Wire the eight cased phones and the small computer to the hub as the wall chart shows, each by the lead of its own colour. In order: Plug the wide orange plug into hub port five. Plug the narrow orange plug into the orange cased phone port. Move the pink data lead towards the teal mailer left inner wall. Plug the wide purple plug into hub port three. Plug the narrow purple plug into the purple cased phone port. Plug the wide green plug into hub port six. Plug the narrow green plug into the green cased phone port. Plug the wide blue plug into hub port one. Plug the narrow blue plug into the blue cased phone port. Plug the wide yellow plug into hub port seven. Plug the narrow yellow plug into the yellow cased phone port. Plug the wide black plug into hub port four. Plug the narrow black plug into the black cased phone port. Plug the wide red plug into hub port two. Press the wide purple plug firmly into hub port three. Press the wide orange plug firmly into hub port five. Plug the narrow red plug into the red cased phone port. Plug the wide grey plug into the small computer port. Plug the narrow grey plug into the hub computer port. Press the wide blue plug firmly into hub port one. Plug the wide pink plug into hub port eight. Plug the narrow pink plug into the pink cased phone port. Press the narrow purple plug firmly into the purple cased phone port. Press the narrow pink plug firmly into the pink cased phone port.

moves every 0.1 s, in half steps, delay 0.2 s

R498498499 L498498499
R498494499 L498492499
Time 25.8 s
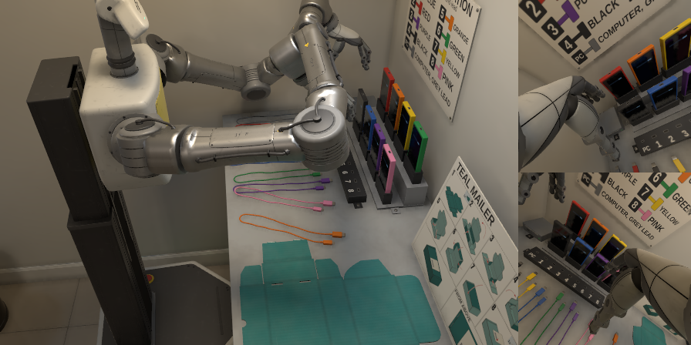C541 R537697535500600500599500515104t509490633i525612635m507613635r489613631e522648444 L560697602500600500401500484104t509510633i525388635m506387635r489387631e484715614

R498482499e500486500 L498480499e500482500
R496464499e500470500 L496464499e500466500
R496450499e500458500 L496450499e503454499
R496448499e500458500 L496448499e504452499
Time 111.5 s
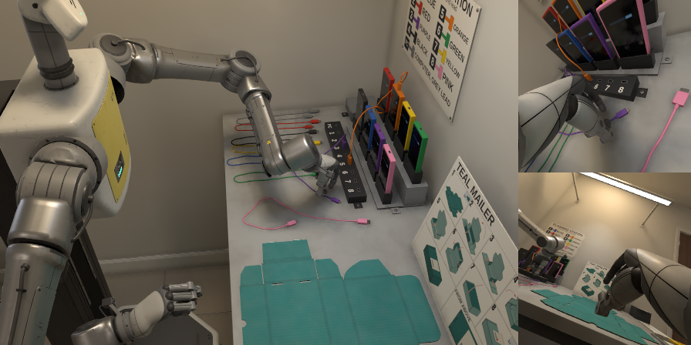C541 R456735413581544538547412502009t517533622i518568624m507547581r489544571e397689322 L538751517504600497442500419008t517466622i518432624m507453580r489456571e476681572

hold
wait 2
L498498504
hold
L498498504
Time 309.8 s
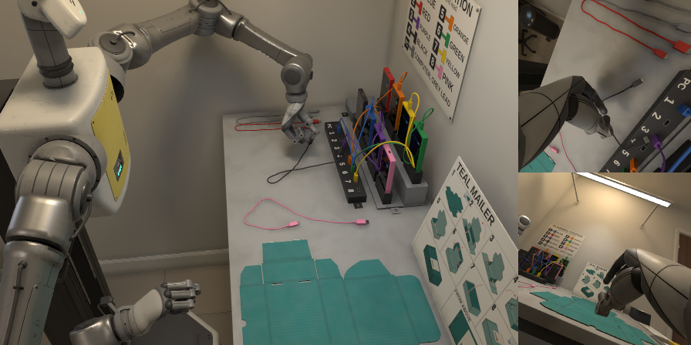C541 R455733413581544538547412502009t517533622i518568624m507547581r489544571e396688322 L530740563558575469574435483002t518462622i519436623m506453581r489457572e451652607

L506502492516522503500
L506502492514522502500t500501500
L506502492514524502500
L506502492516524503500
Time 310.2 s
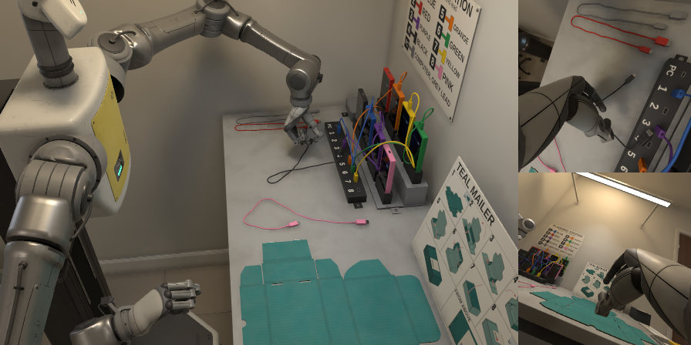C541 R455733413581544538547412502009t517533622i518568624m507547581r489544571e396688322 L531741561551580468571440463006t517465622i518433624m506453581r489457572e457652604

L507502490516522503500
L507504490516522503500
L507502490514524502500
L506502492514524502500
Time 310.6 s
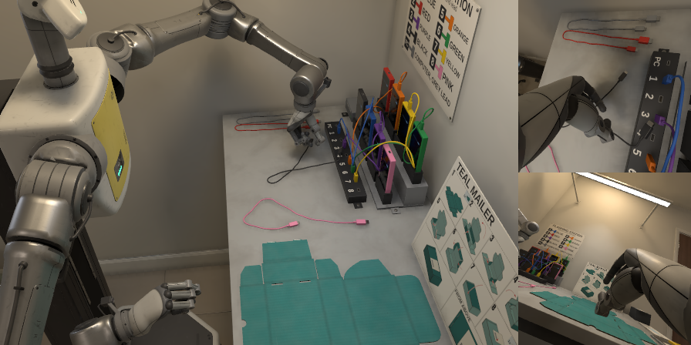C541 R455733413581544538547412502009t517533622i518568624m507547581r489544571e396688322 L533742559544584469564447445007t517466622i518433624m506453581r489457572e462651599

L506502492515524500500
L506502492517522501500
L505504489516522503500
L507502490516524503500
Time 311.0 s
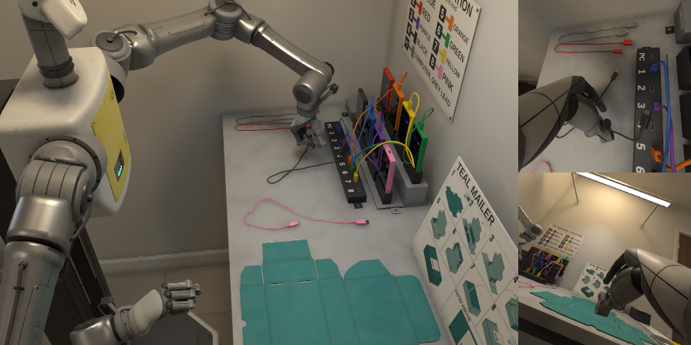C541 R455733413581544538547412502009t517533622i518568624m507547581r489544571e396688322 L534743558537588472554455429007t517466622i518433624m506453581r489457572e466650595

L506504492514524502500
L506504492514524502500
L506502492515522500500
L505502489517522501500
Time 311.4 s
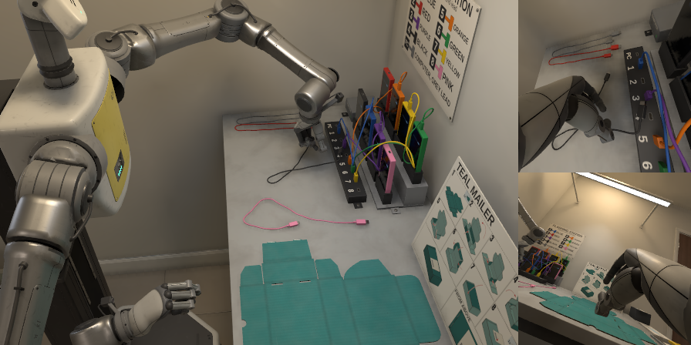C541 R455733413581544538547412502009t517533622i518568624m507547581r489544571e396688322 L536744556532592475543463418007t517466622i518433624m506453581r489457572e470650592

L505502489516524503500
L507502490516524503500
L506504492514524502500
L504504491514524502500
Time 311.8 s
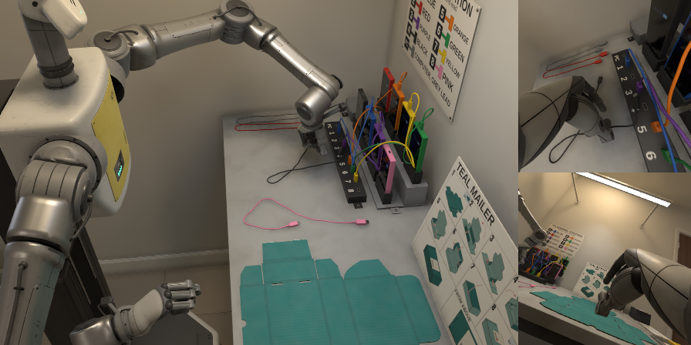C541 R455733413581544538547412502009t517533622i518568624m507547581r489544571e396688322 L537745554525595482526475407007t517466622i518433624m506453581r489457572e475649586

L506504492514522502500
L507502490515522500500
L505502489517524501500
L504504491516524503500
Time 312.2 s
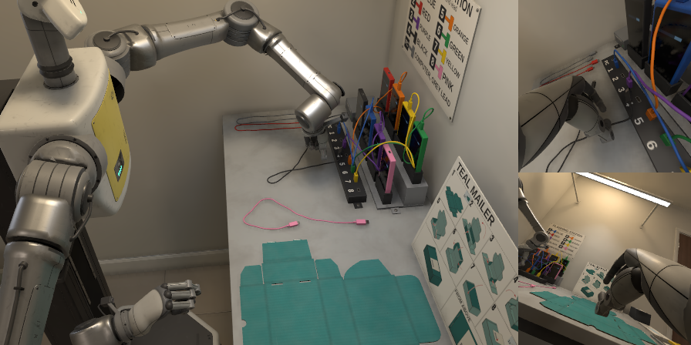C541 R455733413581544538547412502009t517533622i518568624m507547581r489544571e396688322 L539747552521597488510486401007t517466622i518433624m506453581r489457572e478649582

L504504491514524502500
L506504492514522502500
L503502493513518501500
hold
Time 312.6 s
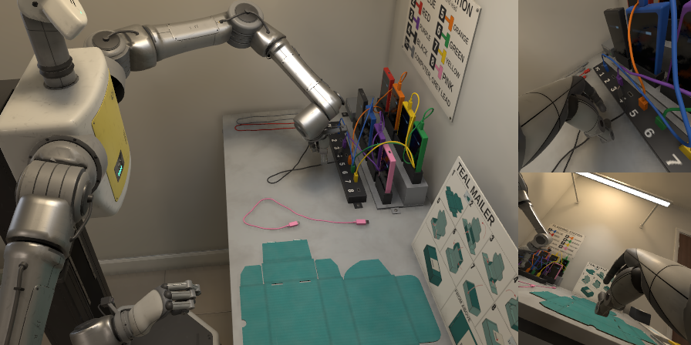C541 R455733413581544538547412502009t517533622i518568624m507547581r489544571e396688322 L540748551518598495494496400007t517466622i518433624m506453581r489457572e480648578

hold
hold
L503508499
L505516498
L505522498500498500500
